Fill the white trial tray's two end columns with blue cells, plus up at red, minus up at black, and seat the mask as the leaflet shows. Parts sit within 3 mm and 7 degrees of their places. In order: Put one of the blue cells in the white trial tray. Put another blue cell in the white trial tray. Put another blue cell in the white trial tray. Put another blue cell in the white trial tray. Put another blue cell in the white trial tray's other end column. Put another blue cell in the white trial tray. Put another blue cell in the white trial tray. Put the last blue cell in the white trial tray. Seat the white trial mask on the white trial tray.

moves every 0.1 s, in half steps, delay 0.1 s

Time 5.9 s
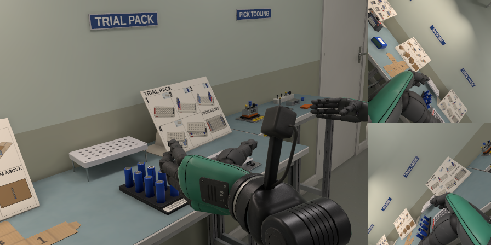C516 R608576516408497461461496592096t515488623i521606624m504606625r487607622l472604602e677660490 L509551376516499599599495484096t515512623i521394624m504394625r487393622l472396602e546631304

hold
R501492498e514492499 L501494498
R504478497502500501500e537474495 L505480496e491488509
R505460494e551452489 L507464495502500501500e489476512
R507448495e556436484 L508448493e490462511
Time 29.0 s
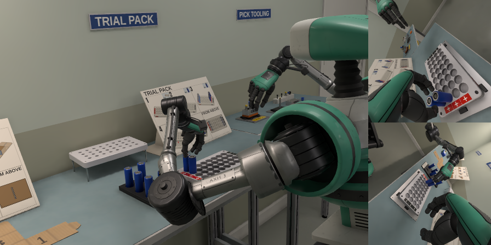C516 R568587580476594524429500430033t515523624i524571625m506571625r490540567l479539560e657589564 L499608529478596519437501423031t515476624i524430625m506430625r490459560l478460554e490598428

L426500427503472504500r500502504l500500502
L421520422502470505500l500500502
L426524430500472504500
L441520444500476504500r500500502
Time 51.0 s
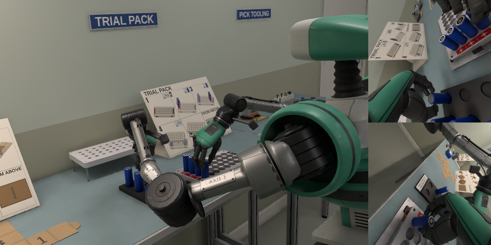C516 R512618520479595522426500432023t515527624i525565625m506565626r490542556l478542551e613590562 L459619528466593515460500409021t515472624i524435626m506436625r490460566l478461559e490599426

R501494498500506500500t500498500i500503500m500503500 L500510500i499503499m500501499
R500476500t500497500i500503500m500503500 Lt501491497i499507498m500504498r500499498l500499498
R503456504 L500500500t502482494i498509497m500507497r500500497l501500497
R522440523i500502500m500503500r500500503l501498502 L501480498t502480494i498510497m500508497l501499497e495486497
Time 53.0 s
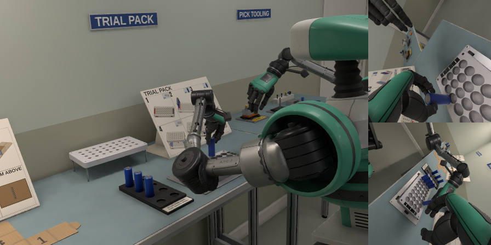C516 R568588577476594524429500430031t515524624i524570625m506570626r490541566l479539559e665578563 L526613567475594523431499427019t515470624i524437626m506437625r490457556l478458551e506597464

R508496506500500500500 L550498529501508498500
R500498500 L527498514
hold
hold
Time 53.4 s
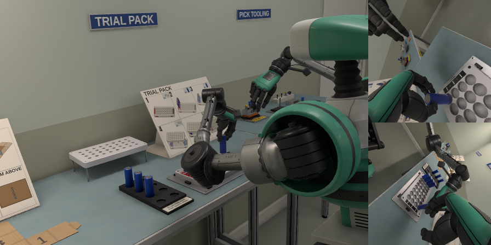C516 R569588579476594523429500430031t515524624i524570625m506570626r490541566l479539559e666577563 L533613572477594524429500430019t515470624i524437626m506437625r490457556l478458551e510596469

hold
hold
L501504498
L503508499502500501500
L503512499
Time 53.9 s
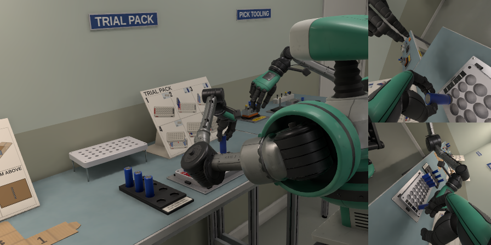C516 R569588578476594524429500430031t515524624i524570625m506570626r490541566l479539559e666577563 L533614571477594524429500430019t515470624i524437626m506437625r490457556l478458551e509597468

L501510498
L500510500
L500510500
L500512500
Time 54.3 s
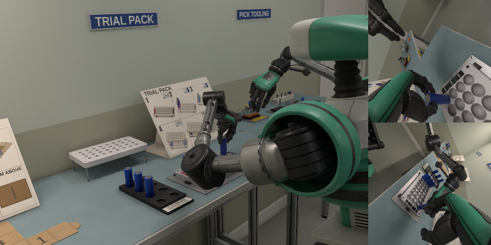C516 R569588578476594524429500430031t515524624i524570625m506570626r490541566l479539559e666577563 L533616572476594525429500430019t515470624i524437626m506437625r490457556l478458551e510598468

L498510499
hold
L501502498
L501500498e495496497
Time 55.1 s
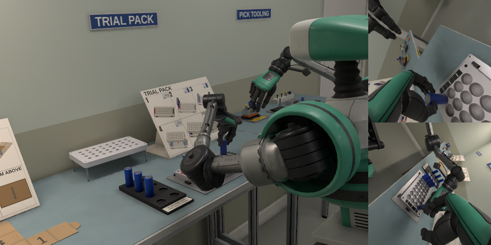C516 R569588578476594524429500430031t515524624i524570625m506570626r490541566l479539559e666578563 L533618571476594525429501430019t515471624i524437626m506437625r490457556l478458551e509598467

L500500500500496500500t500499500i500501500m500501500
L500500500500494500500t500501500i500499500m500499500
L500500500500494500500t500501500i500498500m500498500
L500500500500494500500t500502500i500498500m500498500
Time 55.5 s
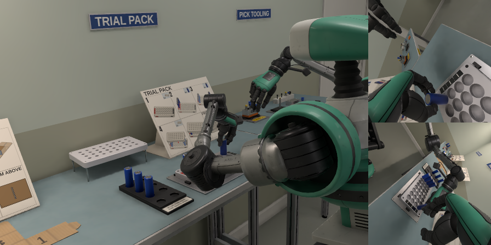C516 R569588578476594524429500430031t515524624i524570625m506570626r490541566l479539559e666578563 L533618571476594524431501428022t515473624i524435626m506435625r490457556l478458551e509598467

L500494500500494500500t500502500i500497500m500497500
L500476500t500505500i500495500m500495500r500500503l501502502
L498456495t500503500r500501504l500501503
L480446474500496500500r500502507l501502506
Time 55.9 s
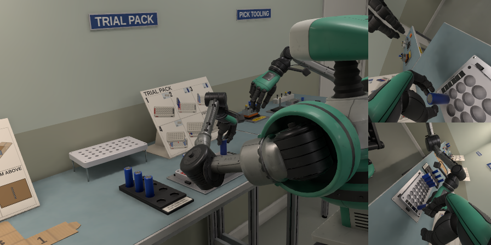C516 R569588578476594524429500430031t515524624i524570625m506570626r490541566l479539559e666578563 L533614571475594523433501426031t515477624i524430626m506430625r490458558l478460553e509596468

L456450450500494500500
L434468429500490500500r500500503l500500503
L422490416500490500500r500500502l500500502
L419504410498488499500r500500502l500500502
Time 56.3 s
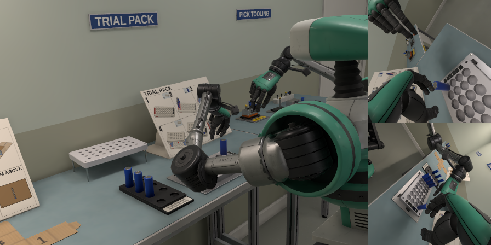C516 R569588578476594523429500430031t515524624i524570625m506570626r490541566l479539559e666578563 L521607559473594523437501422032t515477624i524430626m506430625r490459564l478460558e501597457

L420508408498488499500
L420508408498490499500r500500502
L419508410498490499500
L419508410498488499500e473500405
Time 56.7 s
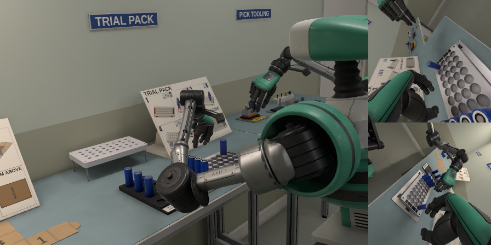C516 R569588578476594523429500430031t515524624i524570625m506570626r490541566l479539559e666578563 L505609541472594520443501418032t515477624i524430626m506430625r490459566l478461559e493601439

L419508410498488499500
L417506409498488499500
L419508410498488499500
L419508410497488501500
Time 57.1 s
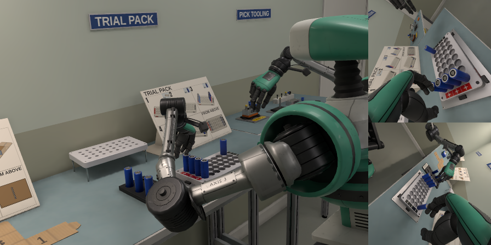C516 R569588578476594523429500430031t515524624i524570625m506570626r490541566l479539559e666577563 L489610523471594518451501413032t515477624i524430626m506430625r490459566l478461559e490600419

L421508411497490501500
L423506414498490499500
L429506420498490499500
L443504436498492499500
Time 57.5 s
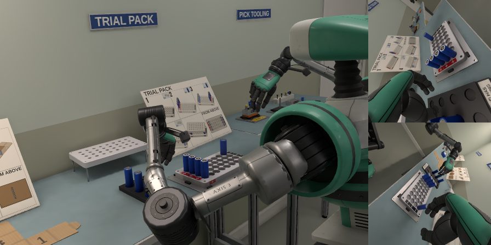C516 R569588578476594523429500430031t515524624i524570625m506570626r490541566l479539559e666577563 L474612505470594515457501410032t515477624i524430626m506430625r490459566l478461559e491596402

L458502455500494500500
L478502477
L493500492
hold
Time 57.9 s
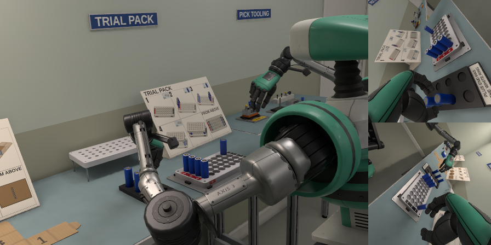C516 R569588578476594524429500430031t515524624i524570625m506570626r490541566l479539559e666577563 L468612499470594514459501409032t515477624i524430626m506430625r490459566l478461559e492594396

hold
L499518502497498501500
L498536504t500497500i500504500m500503500
L498546504t500492500i500506500m500508500
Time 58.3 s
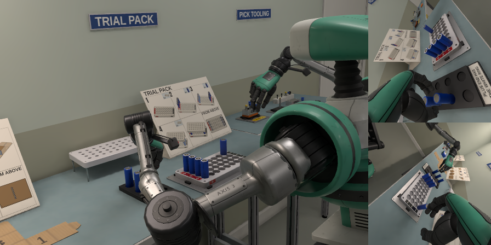C516 R569588578476594524429500430031t515524624i524570625m506570626r490541566l479539559e666577563 L468615499470594513460500408031t515476624i524430626m506430625r490459566l478461559e492595397

L499540502t500490500i500506500
L500526500t500496500i500507500m500505500
Lt501498499i499503499m500502499
Lt502490497i499507498m500505498r500500498l501500498
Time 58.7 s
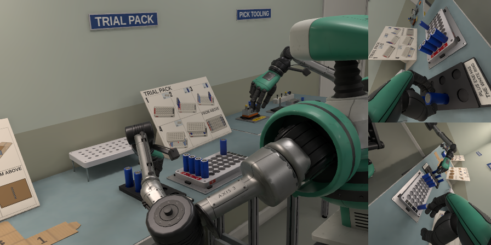C516 R569588578476594524429500430031t515524624i524570625m506570626r490541566l479539559e666577563 L468621500469594513460500408021t514472625i524436626m506436626r490459566l478461559e493597396

L500498500t503482494i498509497m500507497r500500497
L500478500t503480494i499510497m499508497l501500497
L504454502t503480494i498511497m499509497r500500497
L512422511500502500500r500500497l500500498
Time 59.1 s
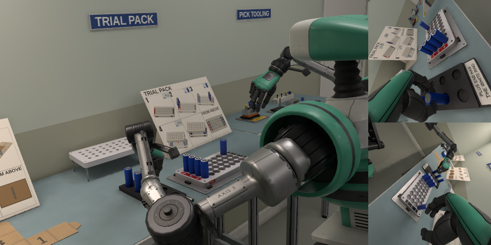C516 R568588578476594524429500430031t515524624i524570625m506570626r490541566l479539559e666577563 L468617500470594513460500408018t515470624i524436626m506437625r490459563l479461557e493596397

L530408525500504500500l500500498
L552418548500508500500t502481494i498512496r500500497l500500498e481488567
L571440567498512499500e482494581
L583464578498514499500m500508496r500500497l500499498
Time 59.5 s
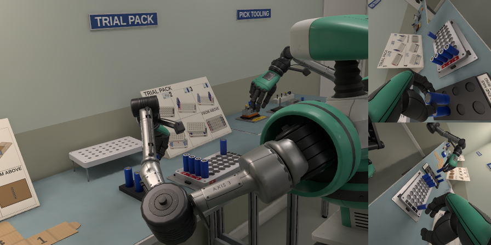C516 R569588578476594524429500430031t515524624i524570625m506570626r490541566l479539559e666577563 L477601508470594514456499410018t515470624i524436626m506437625r491460560l479461554e489594409

L588478582499514497500
L588486582501514498500
L589490583501514498500r499499498l500499498
L590494582499514497500
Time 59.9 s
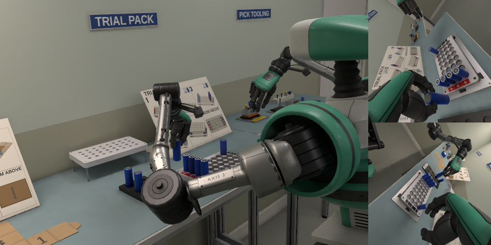C516 R569588578476594524429500430031t515524624i524570625m506570626r490541566l479539559e666577563 L494598525473595516447499415018t515470624i524436626m506438625r490459557l479459552e489595427

L589494583499514497500
L588494582500514500500m500508497r500498499
L589494583501514498500
L589494583501514498500
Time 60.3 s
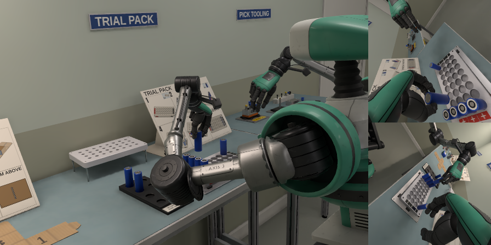C516 R569588578476594524429500430031t515524624i524570625m506570626r490541566l479539559e666577563 L512597542476595517439499421018t515470624i524436626m506438625r490457556l478459551e493593446

L589498583501514498500
L589510581501514498500
L585524579501514498500
L571548567501512498500
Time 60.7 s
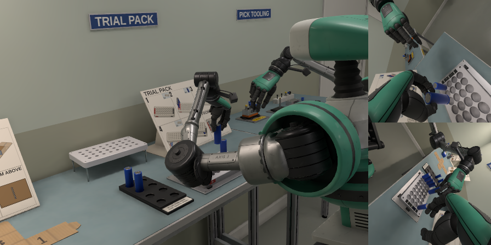C516 R569588578476594524429500430031t515524624i524570625m506570626r490541566l479539559e666577563 L530599558479596519432499427018t515470624i524436626m506437625r490457556l478459551e502591463

L556566552501508498500
L532570530
L513556514503502499500
L501532503
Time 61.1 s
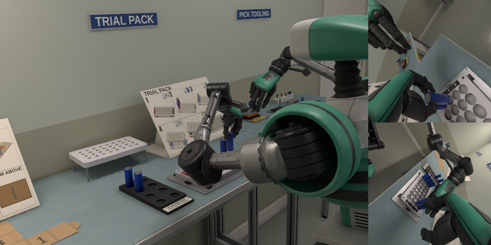C516 R569588579476594524429500430031t515524624i524570625m506570626r490541566l479539559e666578563 L538612566480596520429499430018t515470624i524436626m506437625r490457556l478459551e508596467

hold
hold
hold
L498502499
L497504501
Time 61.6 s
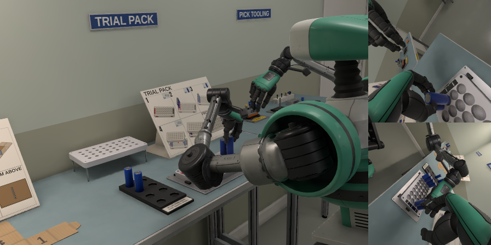C516 R569588578476594524429500430031t515524624i524570625m506570626r490541566l479539559e666577563 L538614566480596520429500430018t515470624i524436626m506437625r490457556l478459551e508597466

L496508503
L496508503501500503500
L499508502
L500508500
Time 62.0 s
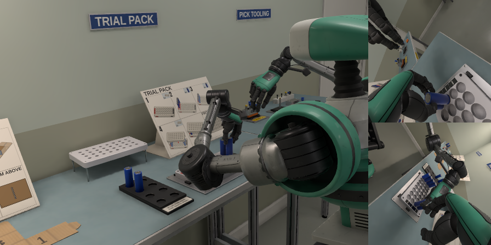C516 R569588578476594524429500430031t515524624i524570625m506570626r490541566l479539559e666577563 L537615567479596521429499430018t515470624i524436626m506437625r490457556l478459551e508597466

L501508498
L499508497t501481494
L500508500
L500510500
